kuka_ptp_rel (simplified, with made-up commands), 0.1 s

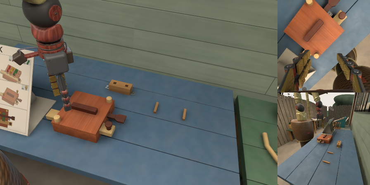R joints -12 0 38 117 1 24 32, 409 81 979, 1 1 -100, -36 -93 -1, 70. Torso joints 310. Camera 160 -389 1450, 61 44 -66, 63 -77 7

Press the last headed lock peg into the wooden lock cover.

PTP_REL {A1 0.52, A2 -0.45, A3 -0.51, A4 0.07, A5 -0.01, A6 0.89, A7 -0.51}
